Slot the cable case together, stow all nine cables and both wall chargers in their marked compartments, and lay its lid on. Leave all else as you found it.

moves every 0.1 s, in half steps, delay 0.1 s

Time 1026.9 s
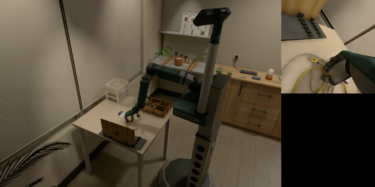C530 R475776608504599512402501520013t515533624i524561626m507561625e524637592

hold
hold
hold
R500502500t500505500i500494500m500495500
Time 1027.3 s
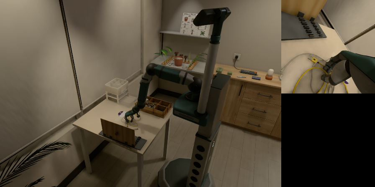C530 R475776608503599512402501520013t515533624i524561626m507561625e523638592

R500504500
R500506500t500505500i500493499m500495500
Rt500505500i500493499m500495500
R503506499t500505500i500494500m500495500
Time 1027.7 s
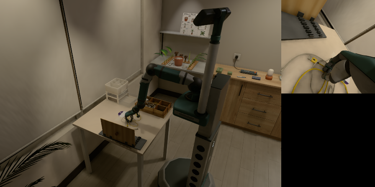C530 R475776608503599512402501520002t515538625i524555626m507555625e523638592

Rt500505500i500495500m500495500
Rt500507500i500495499m500494500
Rt500508499m500494500
R502500501t500508497i498495498m499496498
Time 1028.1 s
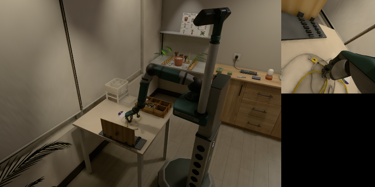C530 R475776608503599512402501520000t515540626i525550626m507551627e523638592

R502494501t501517494i497492497m498491495
R502482501t502524491i496490495m498488493
R500472500t503525491i496490496m498487494
R500466500t502519494i498494498m498490495
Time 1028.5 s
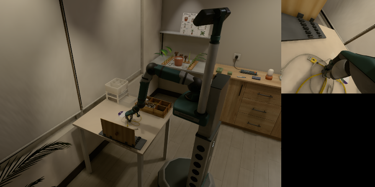C530 R475774608503599512402501520000t515542626i524546624m508551627e524637592

R500466500t500513496i499497499m497492496
R500478500
Rm499492496
hold
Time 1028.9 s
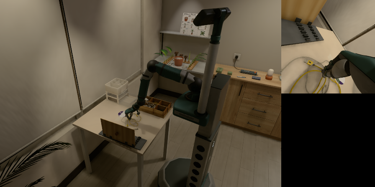C530 R475768608503599512402501520000t515542626i524546624m507550627e525631591

hold
R501476503501496494500
R501454505504490486500
R502442508504486481500t502515496
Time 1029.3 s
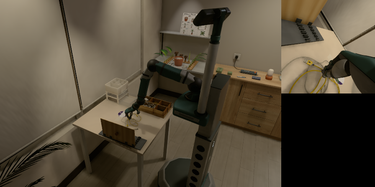C530 R475765608506599513402503518000t514542626i524546624m506550627e526629591

R502444508502486480500t502514496
R499442509502484480500t502516495i498496498m499491496
R499440509504482481500t502517494i498495498m499490495
R502436508507476481500t502515495m499491495
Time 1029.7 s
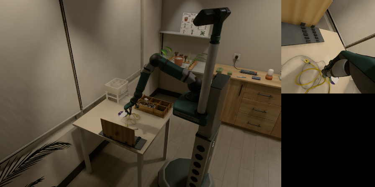C530 R476754610518597517402517507000t514542626i524547624m506550627e530619590

R503432506509468477500t502517494m499490495
R503428506510458476500t502516495m499491496
R504426505512450475500t503517494m500491495
R505424503512442475500t503520493i498495497m500490494
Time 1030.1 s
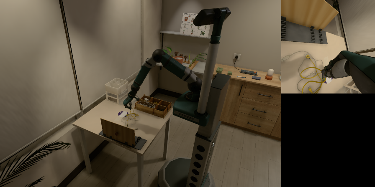C530 R477737612527591531408534480000t514542626i524546624m506550627e536607587

R505422503512438475500t503522492i497494497m499489494
R507422504511436477500t501523491i496492496
R509422505510436476500t501524491m496488493
R509422505509434477500
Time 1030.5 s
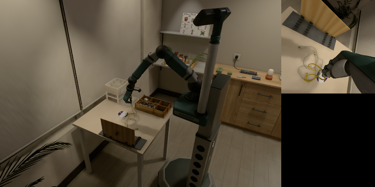C530 R478723613524584548428549451000t516542626i524548625m509550627e540600584

R509422505506434478500
R509420508503436479500
R509420508503436479500
R510420510500436479500
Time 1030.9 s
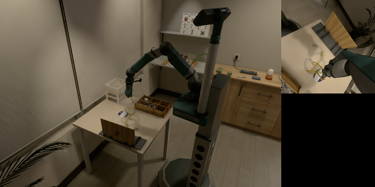C530 R480704615508579561470560426000t515543626i523548625m507550627e547592581

R511426509499440481500
R506452506498462487500
hold
Rt502520493i498492497m498489494
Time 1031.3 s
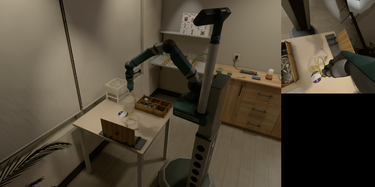C530 R481694616498579561498561421000t515543626i523548625m507550627e551589580

R499502502t501514495i499494498m498492496
Rt501512496i499495498
hold
Rm500494497
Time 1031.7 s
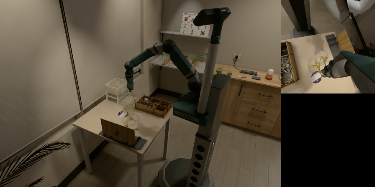C530 R481694616498579561498561421000t514544625i524547624m505547625e550590580

Rt502513495i498496498m500495497
Rt502515495i497495498m500494497
Rt500502500i499501501m500502500
Rt500500499i500504501m500504500
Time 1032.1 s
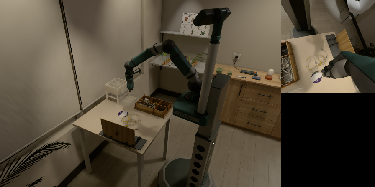C530 R481694616498579561498561421000t515543625i524547625m506547626e550590580

hold
hold
Rt500504498i499498499m500498499
Rt500503499m500499499
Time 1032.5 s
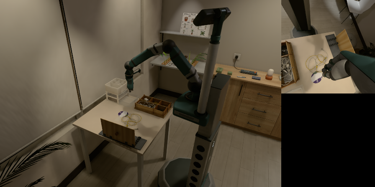C530 R481694616498579561498561421000t516543624i524551626m506550625e550590580

Rt500503499
hold
hold
hold
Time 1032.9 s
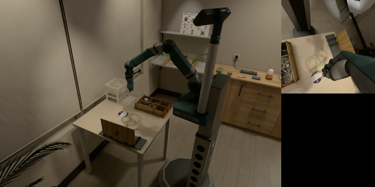C530 R481694616498579561498561421000t516543624i524551625m506550625e550590580

Rm499500500
hold
R502504501500504500500i500499499
R506530510499536502500t501499499i500502500m500503501
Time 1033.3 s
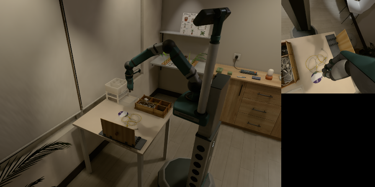C530 R481694616498579561498561421000t515544624i524551625m505550625e550590580

R509560521498574503500t500492500i501507501m500509501
R511578529497596505500t500487500i501510501m500512501
R511580532497600505500i500509500m501510500
R516578532497600505500
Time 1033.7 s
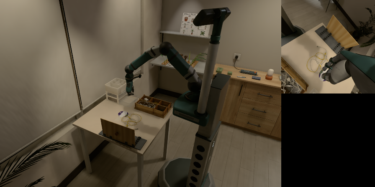C530 R484707620527580553457560432010t515535624i525559626m505560626e546595584

R516578532498600508500
R516578532498602508500
R518578533496602507500t500500501i499500500m500499500
R519578534496600507500
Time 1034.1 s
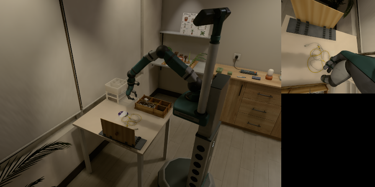C530 R488723625552583521420556477017t516531624i525563626m506563625e541603592

R521576535496600507500
R524576535495602509500t500501500
R523574532495596509500
R517550522499564506500
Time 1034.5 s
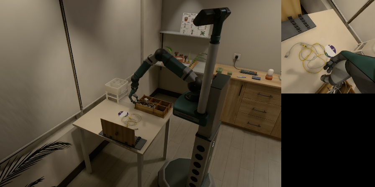C530 R492739631549585480422553535016t515531625i524562625m506562625e540612601

R507520508500526504500
R502500501
R501498498500500500500
hold
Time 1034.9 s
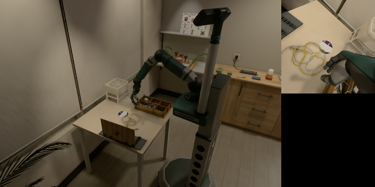C530 R493743632542586471430551549016t515531625i524562625m506562625e540615605

hold
hold
Rt499496500i500505501m500498498
Rt499484502i498519503m499487487
Rt500469501i497531501m499482470
